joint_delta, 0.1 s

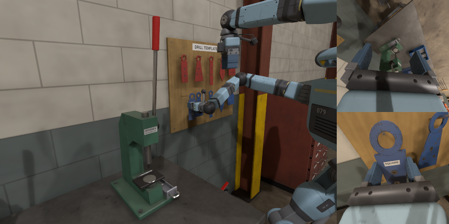R joints 109 39 -126 96 -160 104 115, 722 -421 340, 55 -84 0, -84 -55 0, 59. L joints 134 11 -109 71 -46 97 -124, 587 27 580, 0 0 -100, 0 100 0, 94. Torso joints 369. Camera 764 792 554, 11 -97 -21, -99 -10 -4

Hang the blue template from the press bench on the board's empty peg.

R500500500493500496498490 L500500500501500500500500
